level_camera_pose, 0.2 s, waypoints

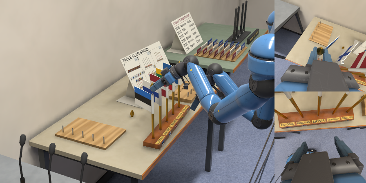R 301 912 1931, -33 90 28, 38 -15 91, 94. L 76 786 1843, -76 62 18, 25 3 97, 23. Base. Camera 1865, 0 40 92, 100 1 0
R575728733467590528538485591094 L519697711424562518525503597023 B500500500

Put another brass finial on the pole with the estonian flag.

L519698710424562518525502597000
